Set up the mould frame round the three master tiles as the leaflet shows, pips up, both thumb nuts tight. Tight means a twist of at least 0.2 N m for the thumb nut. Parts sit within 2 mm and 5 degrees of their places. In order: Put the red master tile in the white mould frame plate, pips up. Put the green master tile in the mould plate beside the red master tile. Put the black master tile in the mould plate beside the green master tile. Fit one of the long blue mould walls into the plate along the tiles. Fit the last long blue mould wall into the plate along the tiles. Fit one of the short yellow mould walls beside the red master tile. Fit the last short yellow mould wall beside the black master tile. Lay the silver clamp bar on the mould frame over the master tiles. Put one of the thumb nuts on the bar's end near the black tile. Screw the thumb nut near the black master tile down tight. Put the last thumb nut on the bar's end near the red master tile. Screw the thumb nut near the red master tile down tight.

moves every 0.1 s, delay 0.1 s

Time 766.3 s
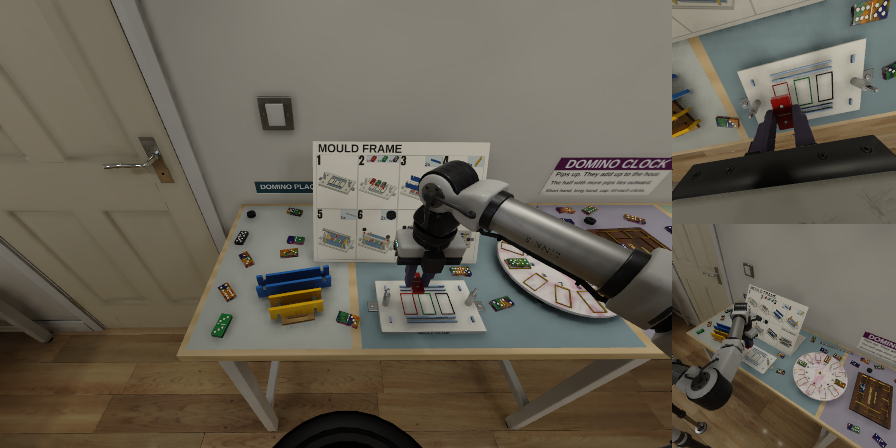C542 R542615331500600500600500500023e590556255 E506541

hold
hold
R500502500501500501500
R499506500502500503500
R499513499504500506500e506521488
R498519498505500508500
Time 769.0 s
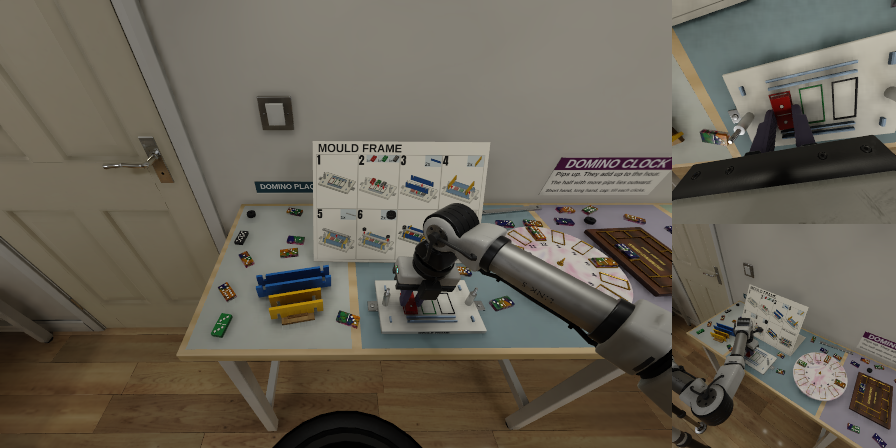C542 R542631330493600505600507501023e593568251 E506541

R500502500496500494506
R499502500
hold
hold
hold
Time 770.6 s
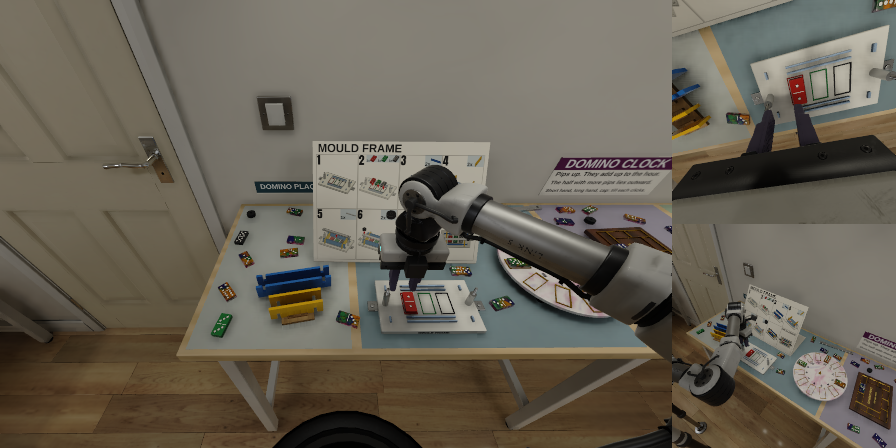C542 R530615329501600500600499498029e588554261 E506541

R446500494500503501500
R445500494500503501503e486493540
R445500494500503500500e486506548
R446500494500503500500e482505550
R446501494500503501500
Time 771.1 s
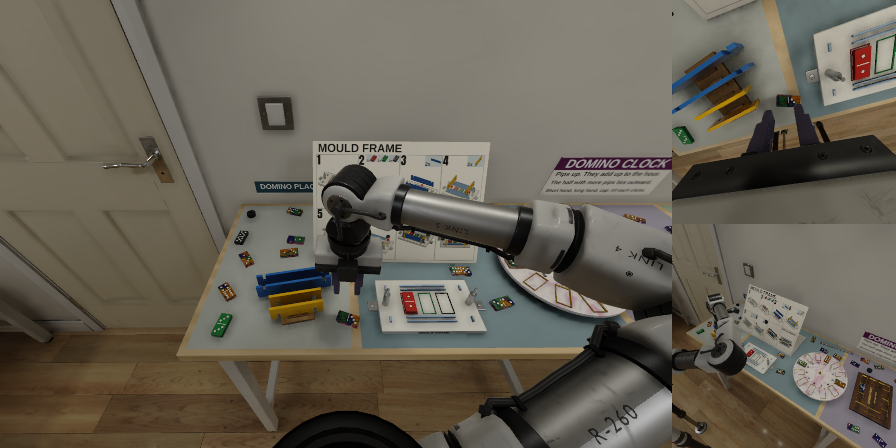C542 R504614326501600500600499493029e582551278 E506541

R445500494500503501500e471495547
R445500494500504501500e466501549
R446500494500504501500e463509550
R446500494500503500500e459505547
R445500493500503500503e453498542
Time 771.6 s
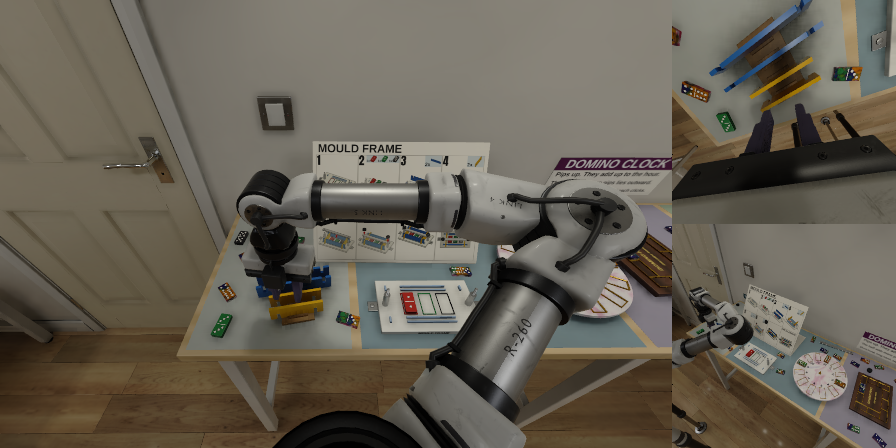C542 R475615323500600500599500487032e566551304 E506541

R445500494500503501500e451495536
R446501494500503501500e450509536
R448504494500503501500e449512532
R452511494500503500500e452507525
R469522496500502500500
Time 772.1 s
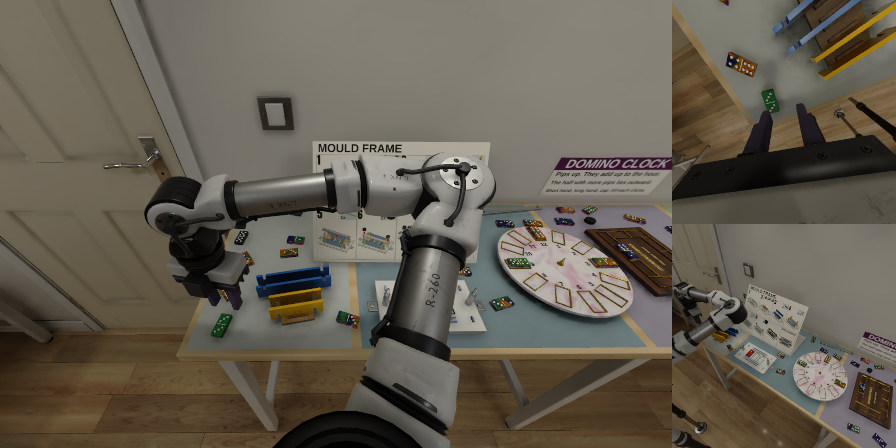C542 R447616320500600500598500481035e539553324 E506541

R487532498
R498528501
R500518500
R500508500
hold
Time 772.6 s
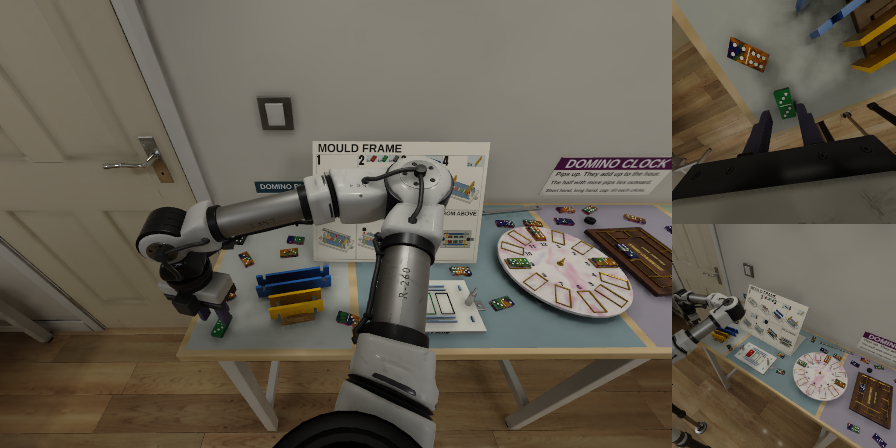C542 R441628319501600500598499480035e530558329 E506541

hold
R501500500
hold
R500500500
hold
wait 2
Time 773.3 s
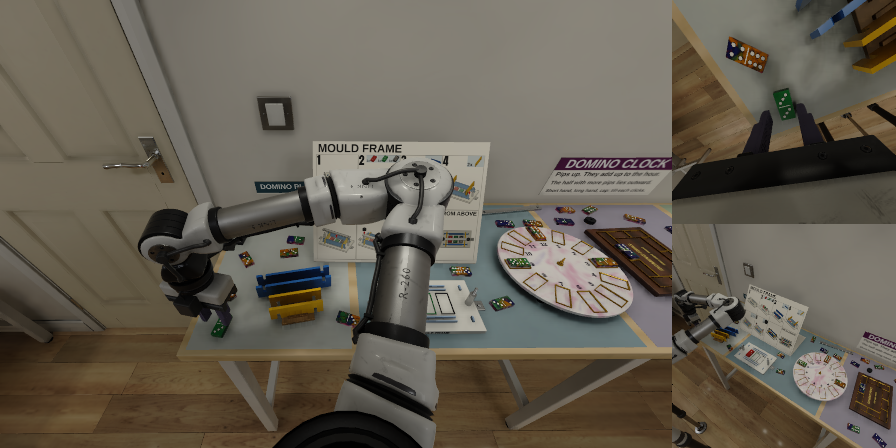C542 R441628319500600500598500480035e530558329 E506541

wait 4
R501503500500499500500
R501506500500498501500
R501510500500498501500
R501512500500498500500
R501512500
R501509501
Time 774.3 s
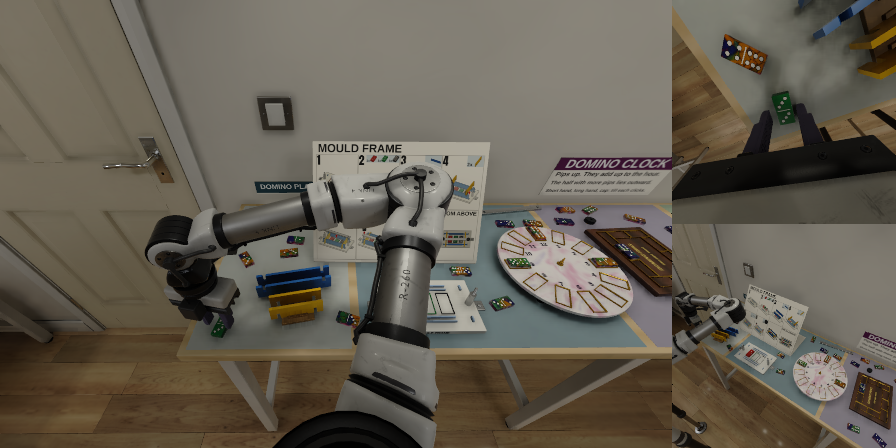C542 R442632319500600500599500483035e530560330 E506541

R500505500
R500502500
hold
R500500500500500500465
hold
hold
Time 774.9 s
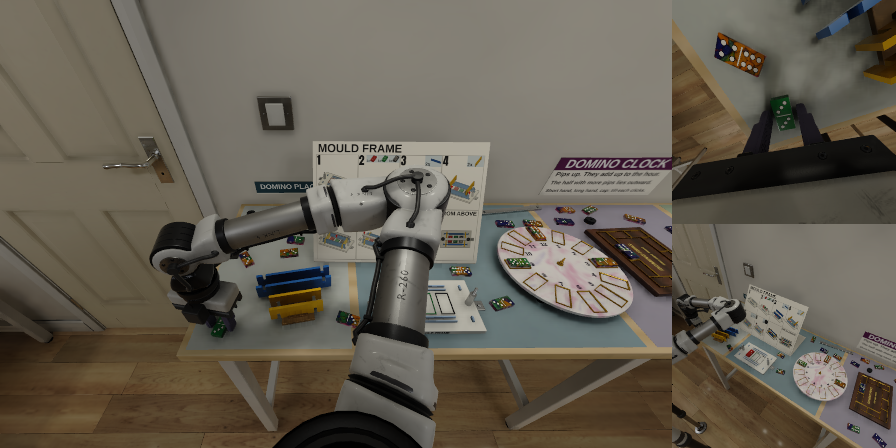C542 R442635319500600500599500483035e530561330 E506541

hold
hold
hold
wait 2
R500494500
R500487500
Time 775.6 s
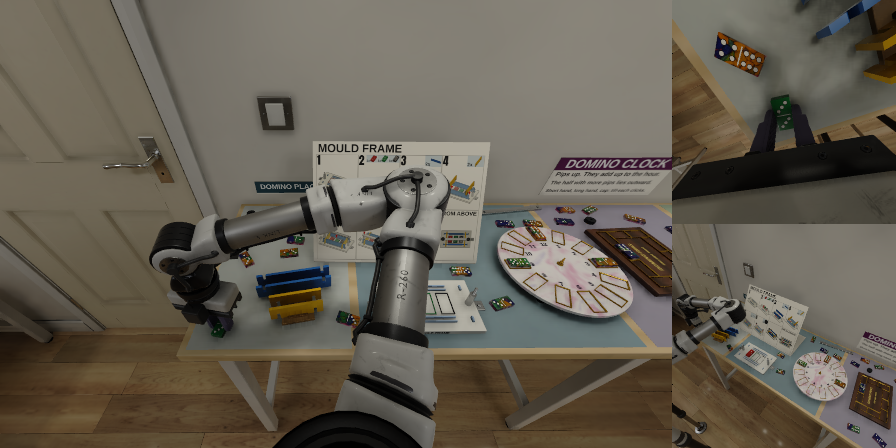C542 R442634319500600500599500483023e530561330 E506541

R500478500
R501470500
R507462501
R515459502500499501500
R531470503e535494483
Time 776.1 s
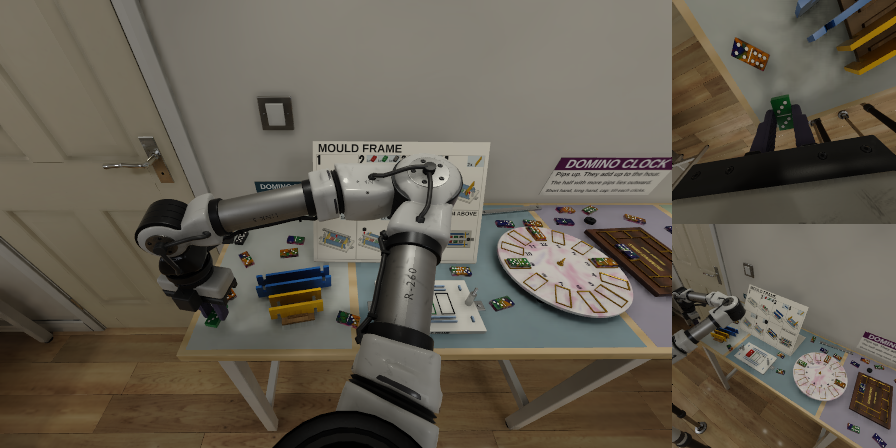C542 R443622319500600500599500483023e533555327 E506541

R546486505501498501500e548504477
R553496506501498501500e555511472
R555500506501497501500
R554501506
R554500507501498500500
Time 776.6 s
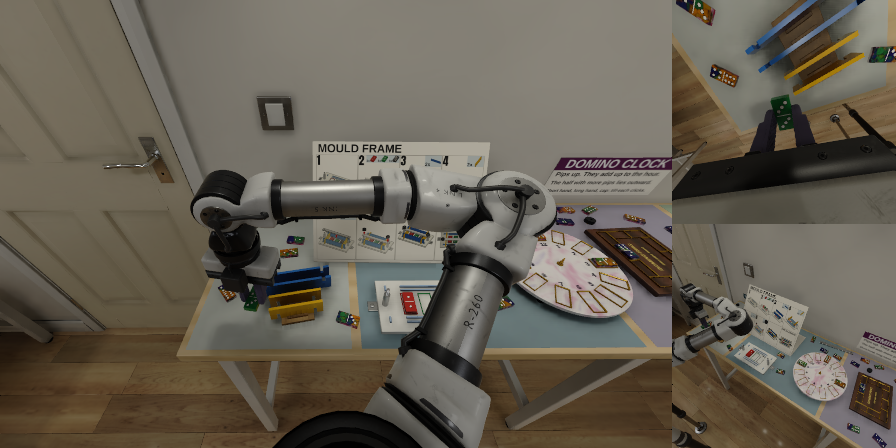C542 R466613322497600501599503487023e557557314 E506541

R554500507501497500500
R554500506501497501500
R554500506501498501500
R554500506501498501500e530520452
R554500506501498500500e526521453
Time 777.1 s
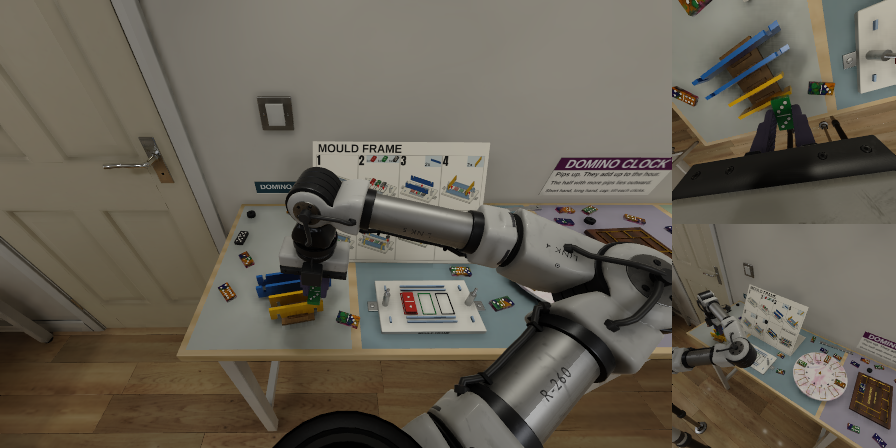C542 R494613325495600503599506491023e580565290 E506541

R554501506501498500500
R554500506501497501500
R554500506
R554500506501498501500
R554500506501497500500e506502463
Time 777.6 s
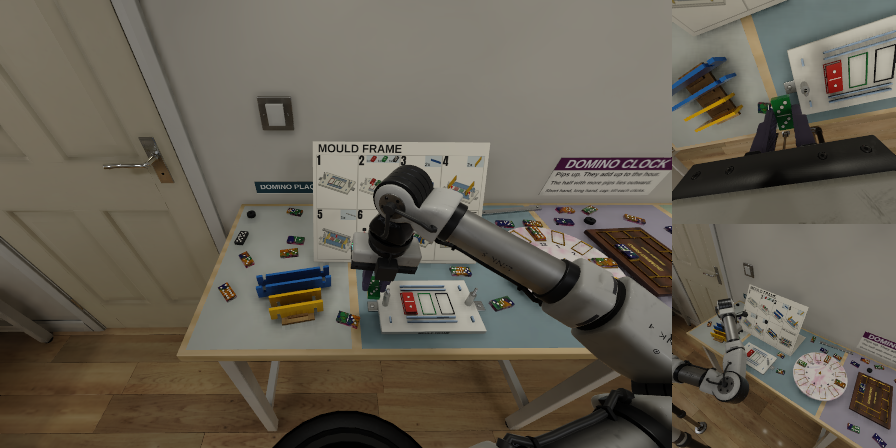C542 R523613328492600504600508496023e591575266 E506541

R554500505501497500500e504495464
R551503505501498501500e502497470
R538515504e502511479
R524527503500499500500
R511529502
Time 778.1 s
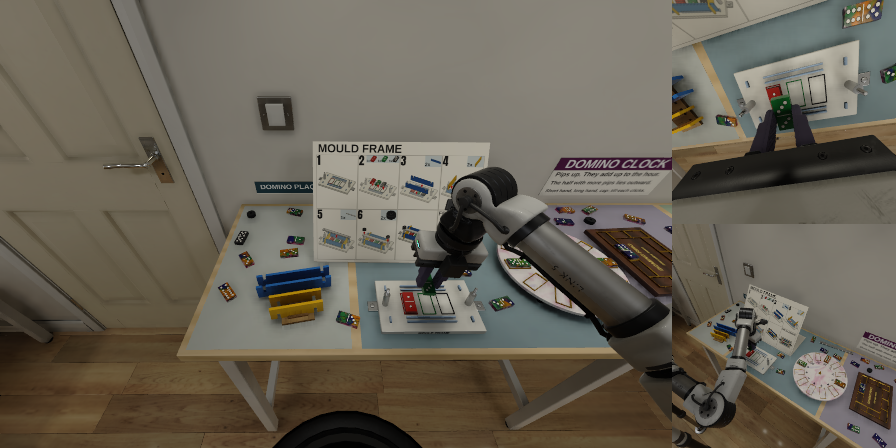C542 R549616331490599505599510500023e594578249 E506541

R503524501
R499517500
R499513500
R500507500
hold
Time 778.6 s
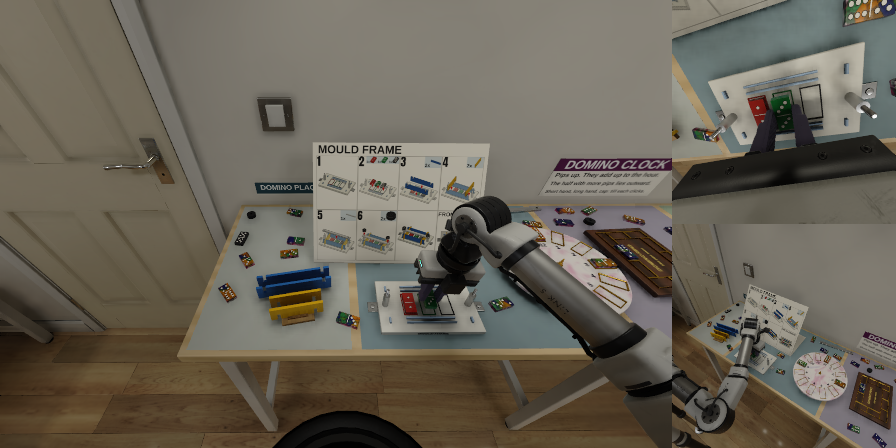C542 R551629331490599505600510501023e594585247 E506541

hold
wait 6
R499505499
R498509499501499500500
R499508499
R500505500500500500500
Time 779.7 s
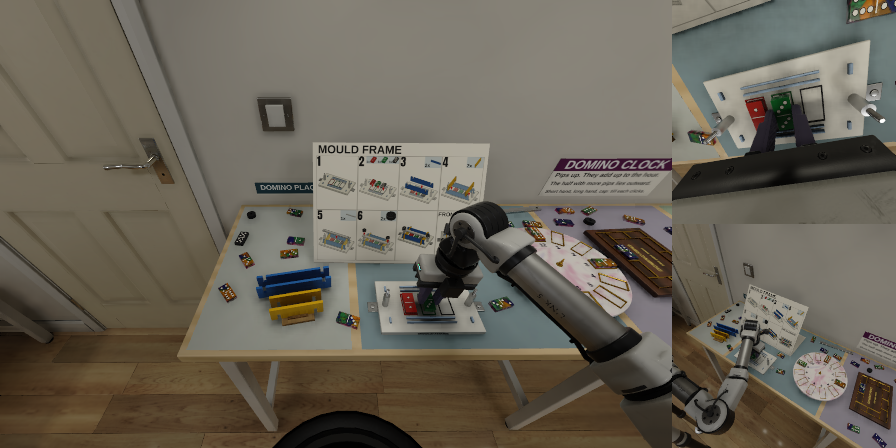C542 R551631331490599505600510501023e594586247 E506541

R501502499499500499500
R501501498498500497500
R501502499496500494500
R500503500495500492510
R499502500496500494506
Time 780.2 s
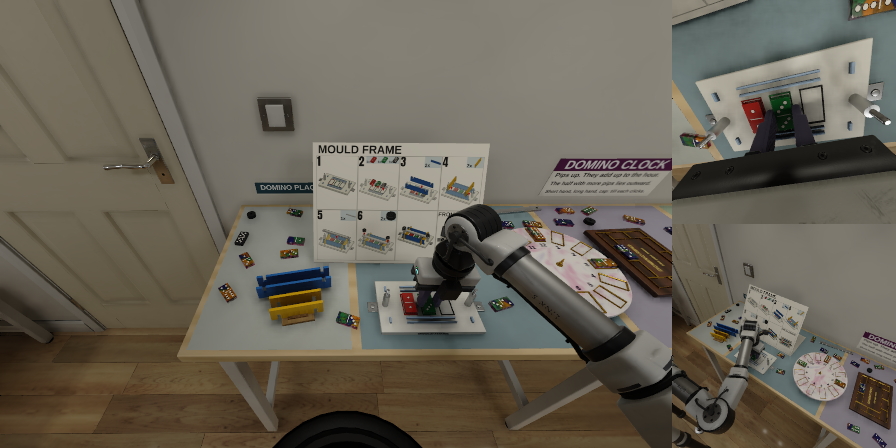C542 R551632331495600503600505501023e594584248 E506541

hold
R500501501
hold
hold
hold
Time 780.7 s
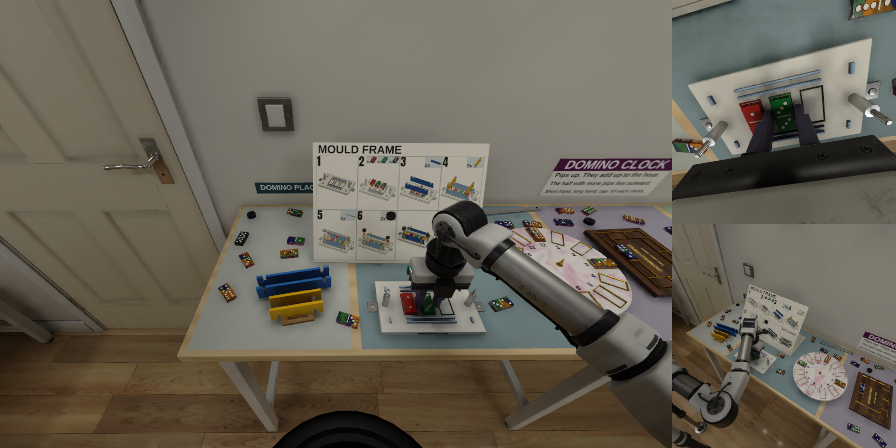C542 R551633331500600499600500501029e593582252 E506541

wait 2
R500494500
R500486500
R500473500
R497464500500500500506
R484465506
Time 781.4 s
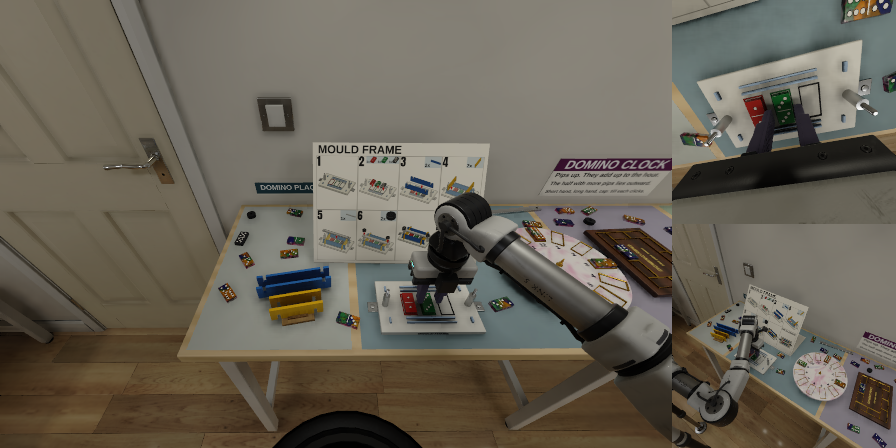C542 R551627331500600499600500501029e593578252 E506541

R469473513500501500500e494467525
R457484519500502500500e490466536
R451493521500503500500e487478545
R448498521
R447499521500502501500
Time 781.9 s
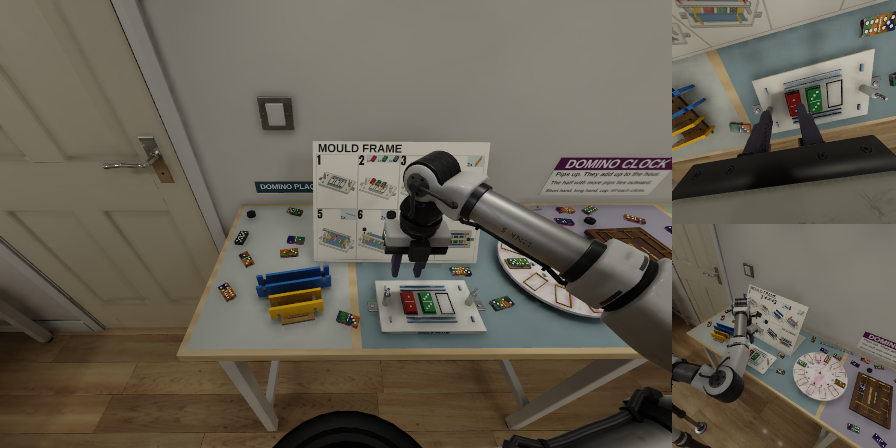C542 R532614339500600499600500498035e588563273 E506541

R447499521501503501500
R447499521
R447499521500502500500
R447499521500503500500
R448499522
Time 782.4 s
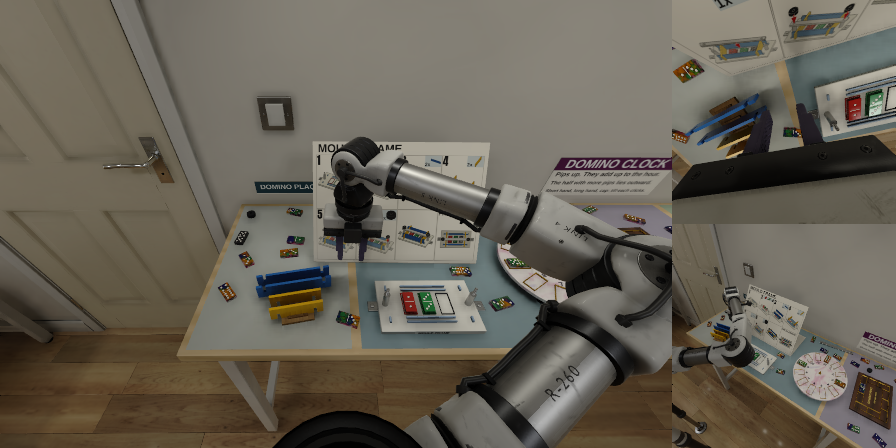C542 R507613349500600500600500494035e577559293 E506541

R448500522500502501500e463499542
R448500522500502501500e461502540
R449501523501503500500
R449500524501503500500
R449500524
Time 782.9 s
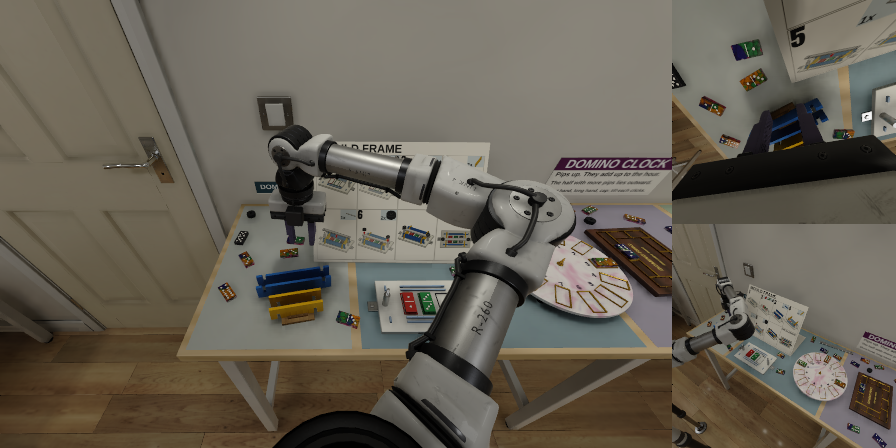C542 R479613361500600499599500489035e556557315 E506541

R449501525500502501500
R450502526501503500500
R451502527501503500500
R452502527501502500500
R453505528500502501500
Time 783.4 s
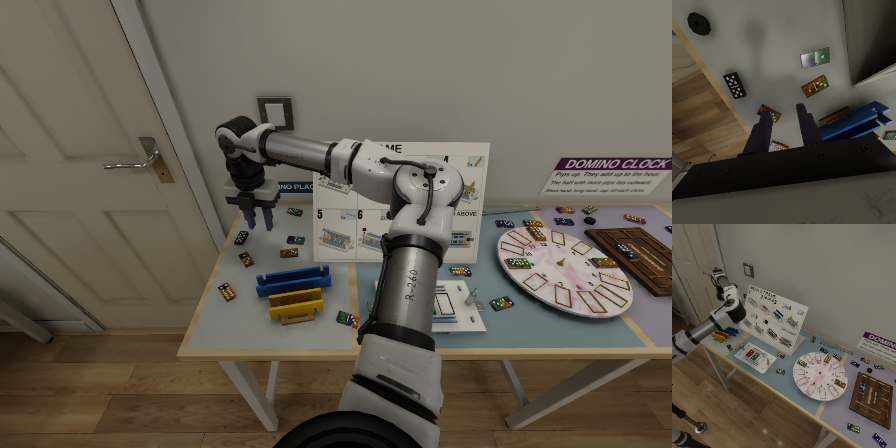C542 R452614374501600500599499485035e530558329 E506541

R457511527500502501500
R472524518
R489534508
R500531502501500500500
R501520500
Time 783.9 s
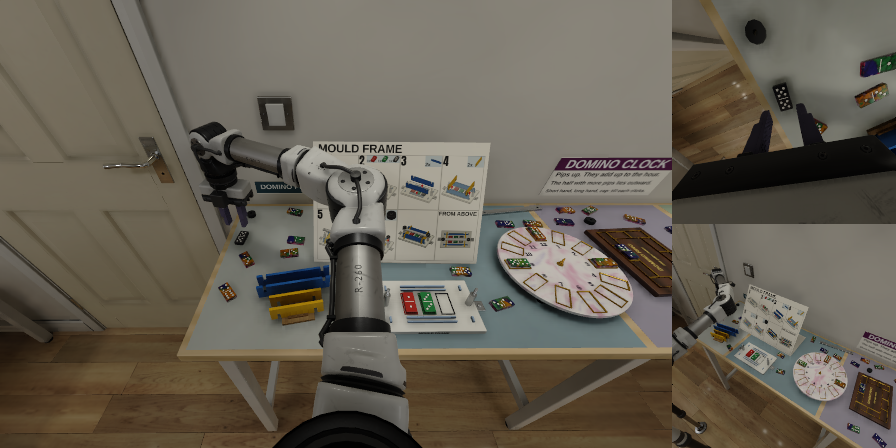C542 R435625385500600499598500482035e510566335 E506541

R500509500
hold
hold
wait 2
R500502501500499500500
R500505501500497500500
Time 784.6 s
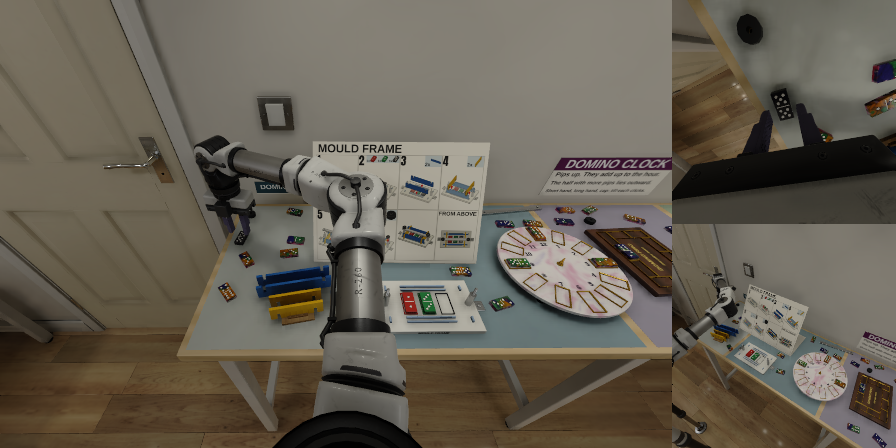C542 R435629385500600500598500483035e510567335 E506541

R500509501500496500500
R500512501500496500500
R500513500
R500511500
hold
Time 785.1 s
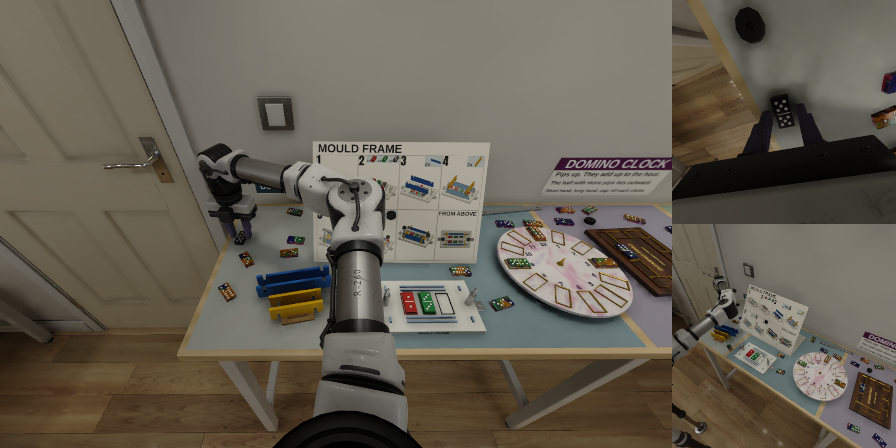C542 R435634385500600500599500488035e510570336 E506541

hold
R500500500500500500465
hold
hold
hold
hold
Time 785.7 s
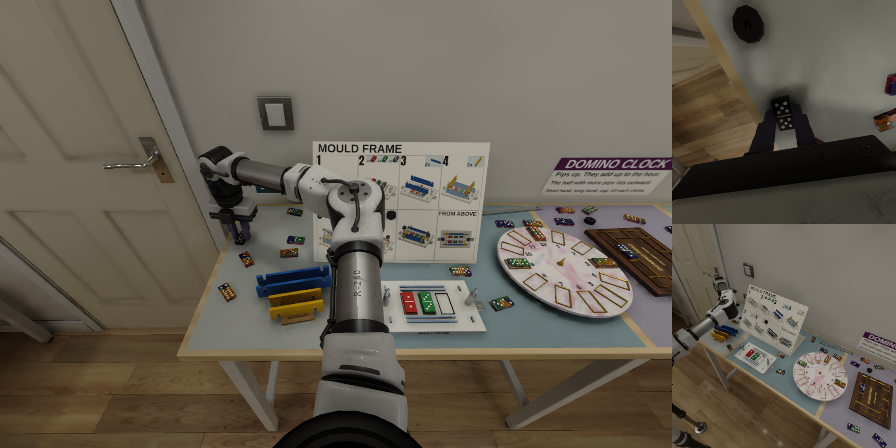C542 R435635385500600500599500488023e510570336 E506541

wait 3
R500494500
R500487500
R500477500
R501468500
R504459497
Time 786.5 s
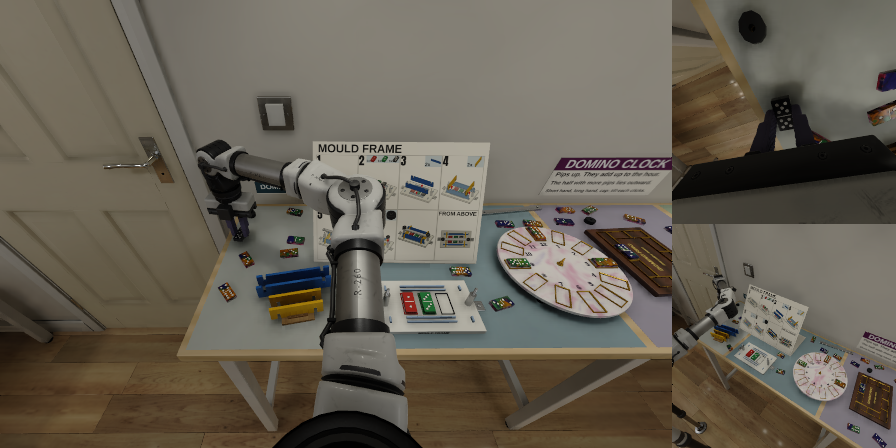C542 R435630385500600500599500488023e510568335 E506541

R510456493500499500500
R525469485
R540486478501499500500
R549496475501499500500e558496485
R550498474500498500500
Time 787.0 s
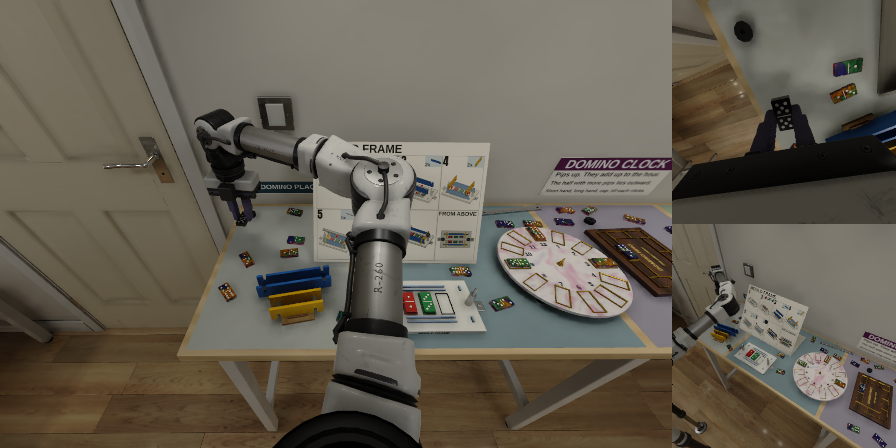C542 R445613379500600501599500489023e521558332 E506541

R550499474
R551499475500499500500
R552499477500498500500
R552500478
R552500478500499499500
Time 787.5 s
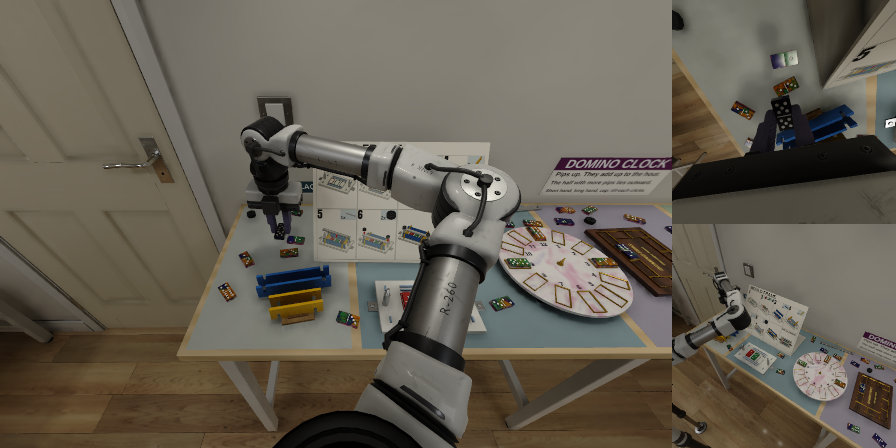C542 R474612365500600502600501492023e554556316 E506541

R552500478500499499500
R552500479500498500500
R552500480500498500500
R552500480
R553500480500499499500
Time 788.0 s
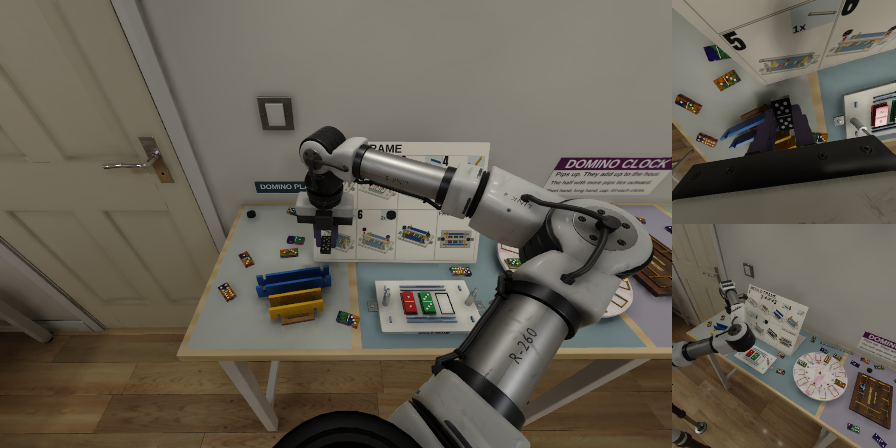C542 R499612355500600503600501495023e572557300 E506541

R553501480501498500500e529511454
R552501481501498500500
R552502481
R552501480500499499500
R553501480500498499500
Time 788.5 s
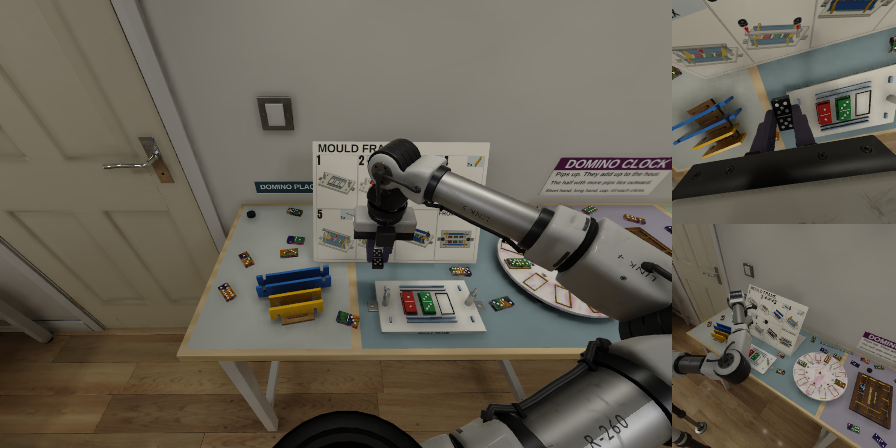C542 R529612343499600505600501497023e588562270 E506541

R553502481
R553503481501499497500
R551505481501499494500
R540515485500499492500
R527527490500499493500
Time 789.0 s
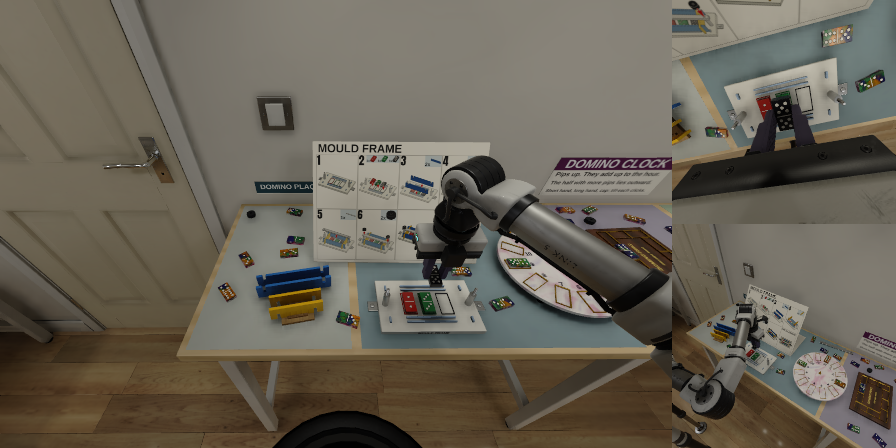C542 R557614333505600506600495500023e592566248 E506541

R513530496500499495500
R505525499500500498500e502514498
R500518500
R499513500
R499507500
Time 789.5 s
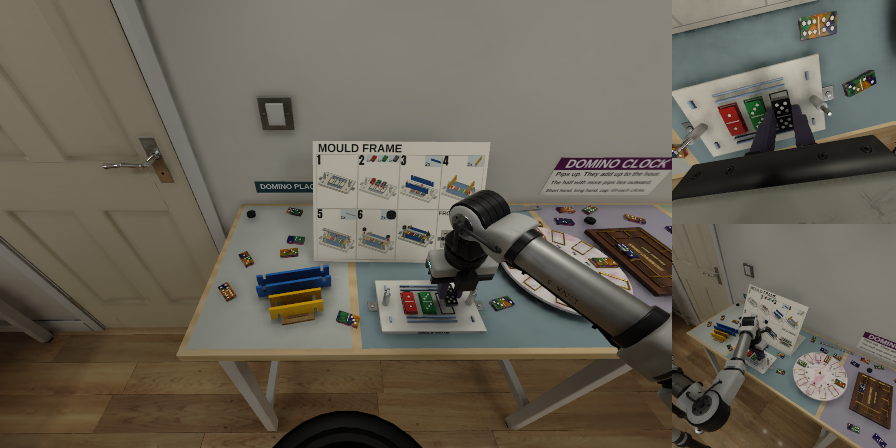C542 R562627331510599506599490501023e593571246 E506541

hold
hold
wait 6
R501505500
R501509500
R501509500
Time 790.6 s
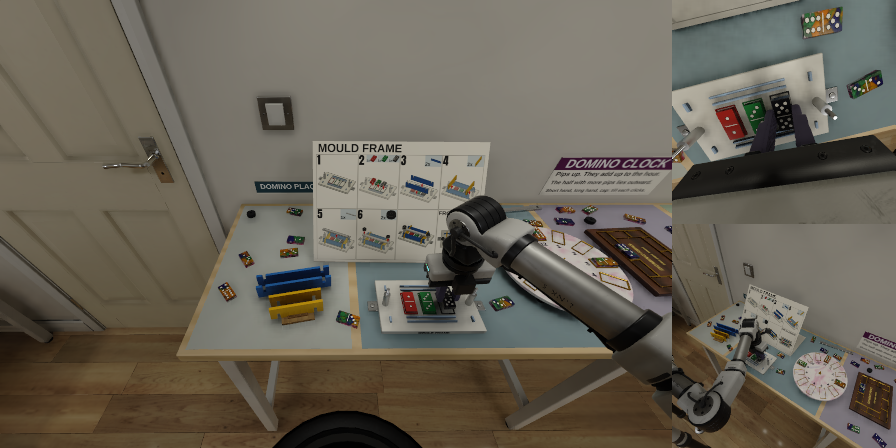C542 R562629331510599506599490501023e593572246 E506541

R500505500
R499502499499500502500
R498502498498500503500
R499503498496500506500
R500503499495500508510
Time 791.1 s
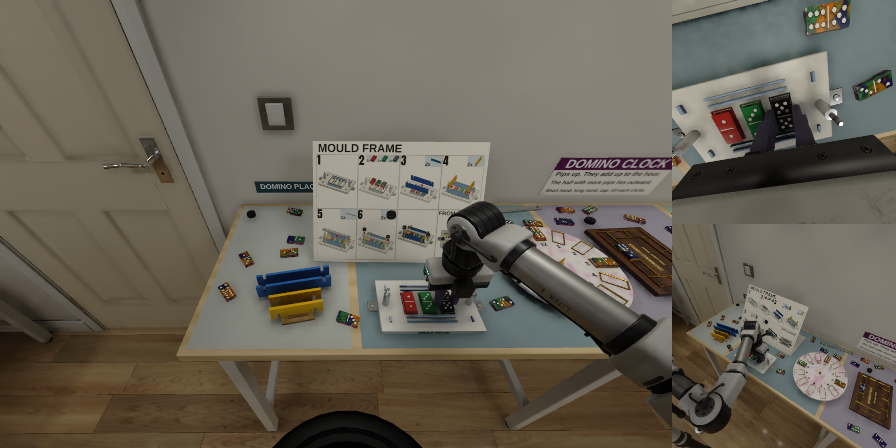C542 R561631331507600504600493501023e593574247 E506541

R501503500496500506506
hold
hold
hold
R500500501
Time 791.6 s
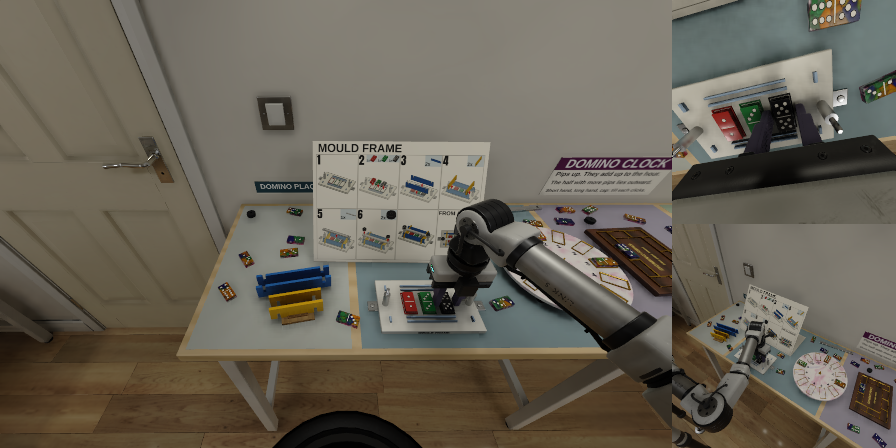C542 R562632331500600499600500501029e593575247 E506541

hold
R500500500
hold
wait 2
R500494500
R500487500
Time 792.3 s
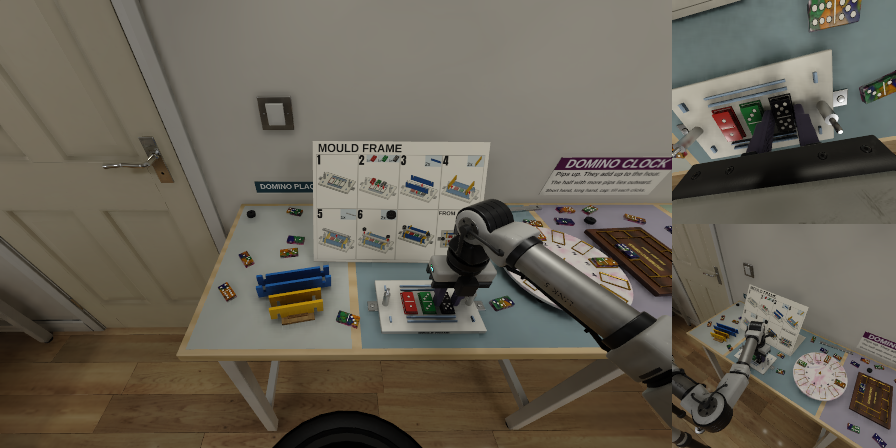C542 R561632331500600499600500501029e593575247 E506541

R500476500
R497467500500499500500
R485465502500492500500
R470471505500484500497
R457484507500477500500
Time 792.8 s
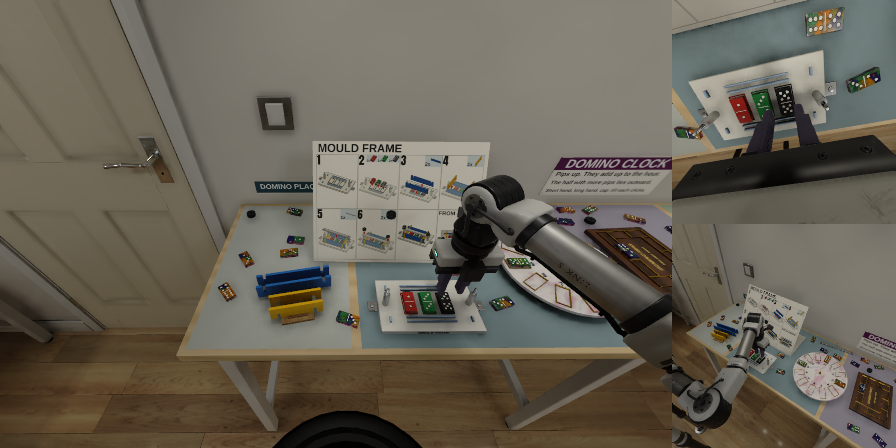C542 R557617332501600500600499509029e592567251 E506541

R450495508500473500500
R447499508500471501500
R446500508500471501500
R446500508500471501500e490504544
R446500509500471500500
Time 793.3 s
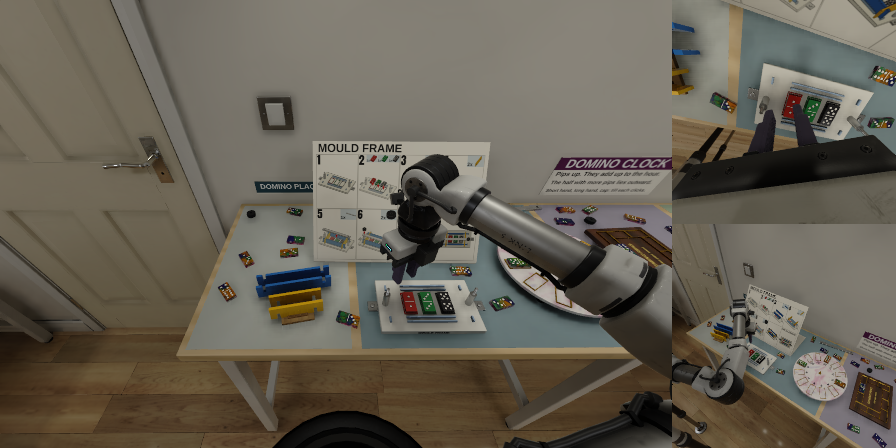C542 R534614335500600500586500551026e590566266 E506541

R446501508500471500500
R447501508500471500497
R447500508500471501500
R447499508500471501496
R446500508500471500500
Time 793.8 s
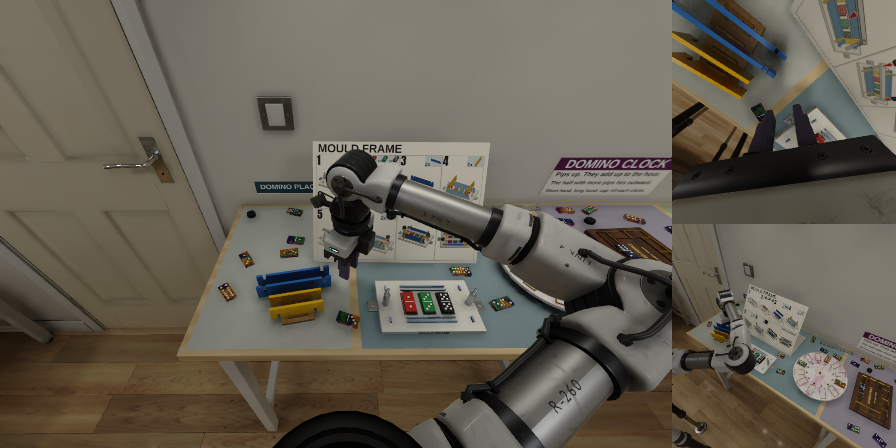C542 R505615340501600500547500588026e580566291 E506541

R446500508500471500500
R447500508500471501500
R449501508501473501500
R457505506501477501500
R467509505500482500500e475509522
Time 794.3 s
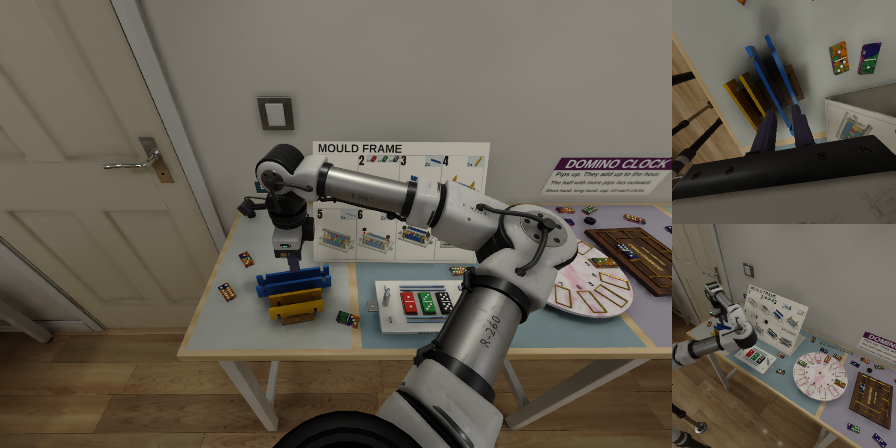C542 R477615344500600500496500600022e561566314 E506541

R482512503500490500500
R494512501
R500507500
hold
R500501500
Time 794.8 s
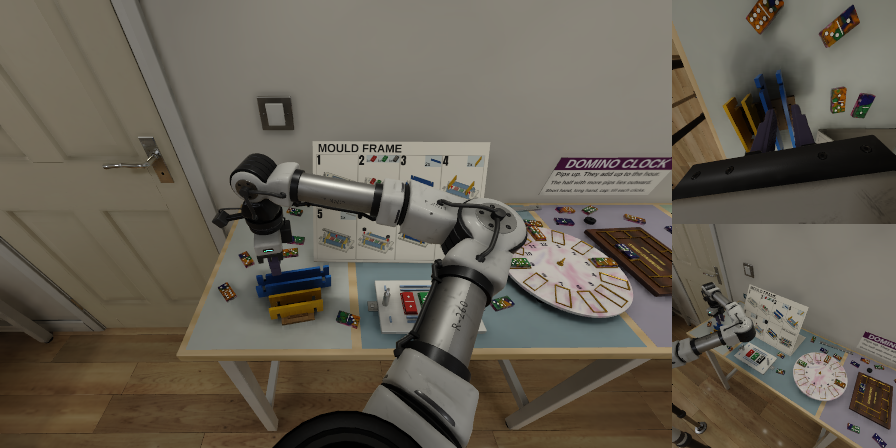C542 R468620345500600500479500598022e554569320 E506541

hold
hold
hold
R503503502500501500500
R506507503500502500500
R505514502
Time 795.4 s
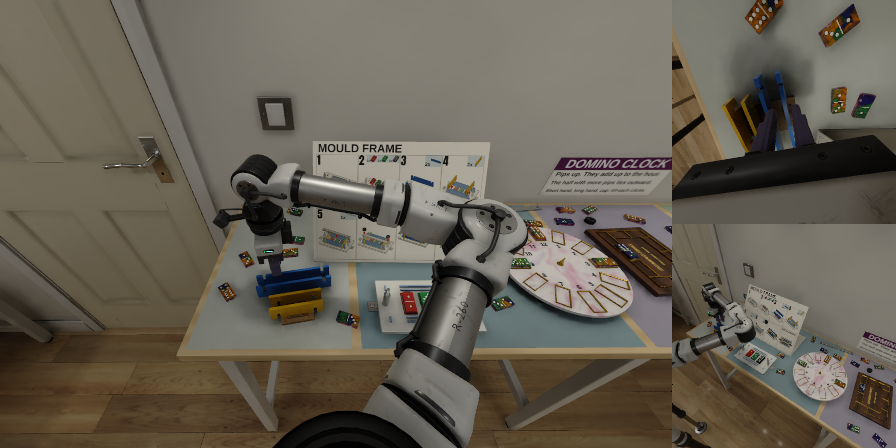C542 R469620345500600500480500598022e554570320 E506541

R502518501500501500500
R501516500
R500512500
R500506500
hold
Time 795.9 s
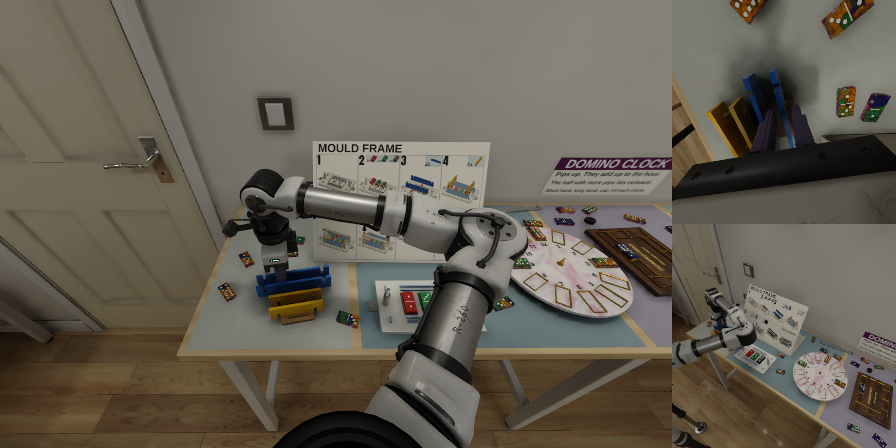C542 R470628346500600500481500598022e556573319 E506541

hold
R500500500500500500478
hold
hold
hold
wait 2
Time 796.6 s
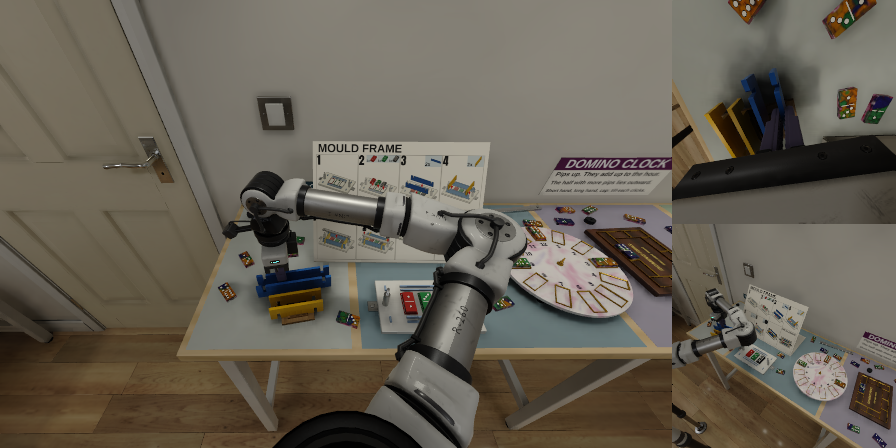C542 R470628346500600500481500598005e556573319 E506541

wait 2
R500494500
R500486500
R500475500
R502467499
R514463499500501500500
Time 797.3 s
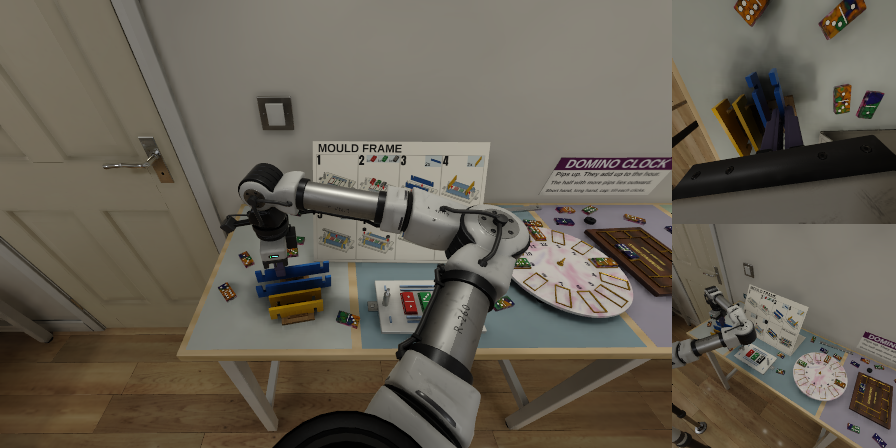C542 R470623346500600500482500598005e556570319 E506541

R528465498500502500500
R543478497500503500500
R552492496499504500500
R557500496499504500500e538494457
R558500496500504500500e535492454
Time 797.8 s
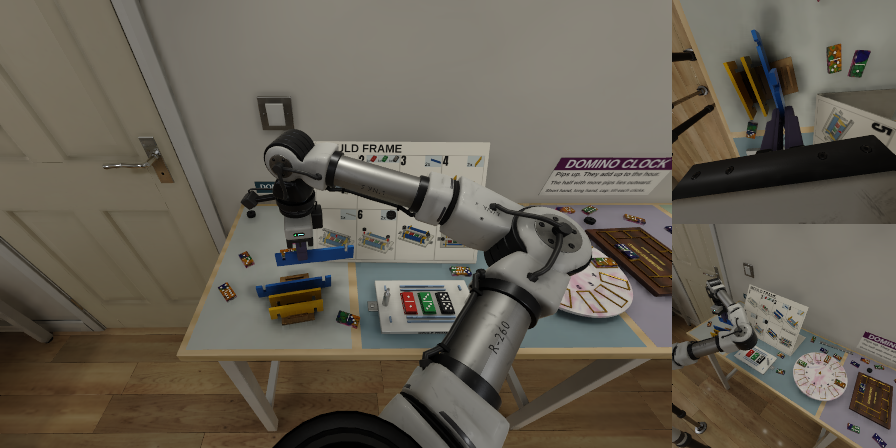C542 R487609345500600500486500599005e568565308 E506541

R558500496500504499500
R558500496500504499500
R558500496500504499500
R557500496500504499500e519491454
R557500496500504499500e515488455
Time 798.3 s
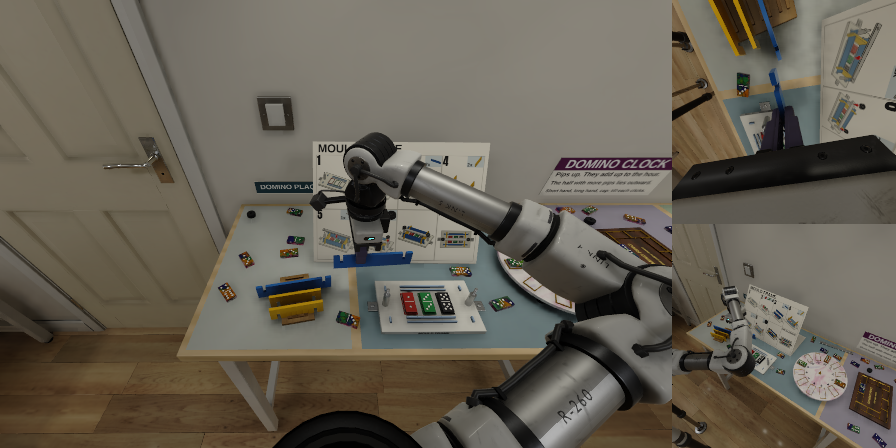C542 R520609342500600500494500600005e586565279 E506541

R556501496500504500500e512497460
R547512496499503500500e510509470
R535522498499502499500e507513481
R518526499500501499500e505514489
R506524500e503514496
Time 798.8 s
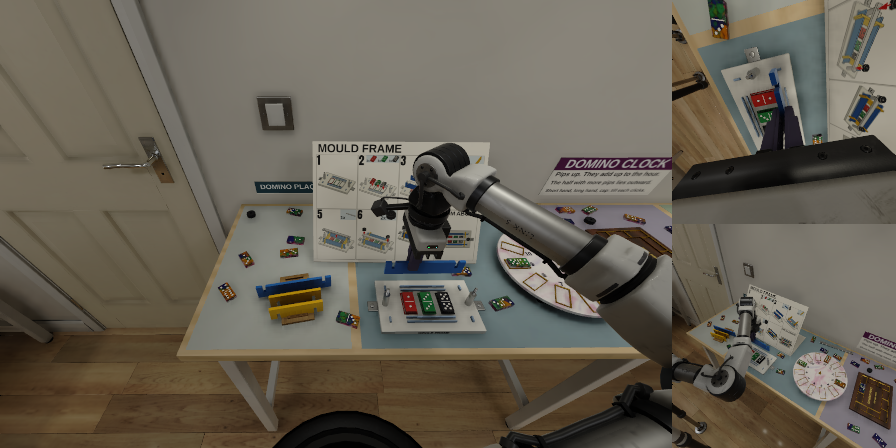C542 R544615341500600499499501600005e591568264 E506541

R500519500e502512499
R500514500e501508500
R500508500e500504501
hold
hold
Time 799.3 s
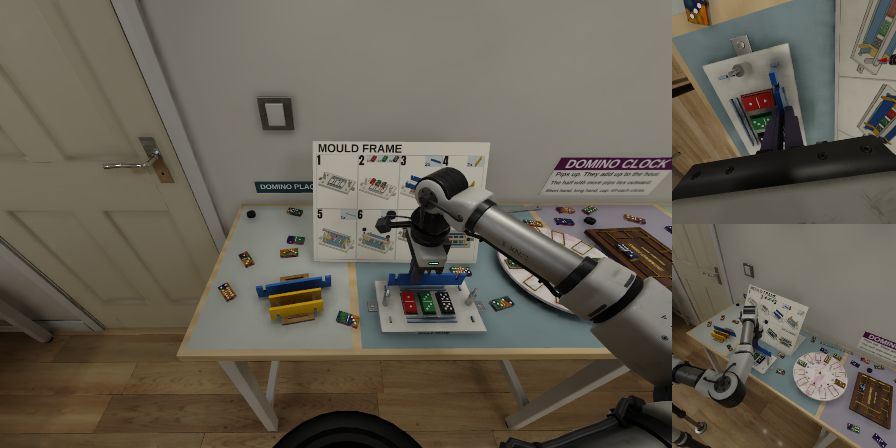C542 R545623340500600499499501600005e591572264 E506541

hold
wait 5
R500503500
R500506500
R500508500
R501508500
